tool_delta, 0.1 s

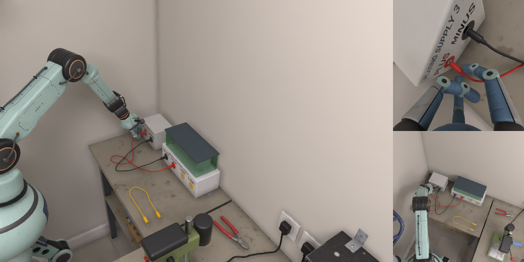R -242 991 1337, 38 88 29, -72 48 -50, 26, tips 0 29 102, 15 9 147, -15 9 146. Camera 1047, 3 58 81, 100 -6 0

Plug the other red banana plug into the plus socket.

R500503498501501501499t500499501i501500500m499501500
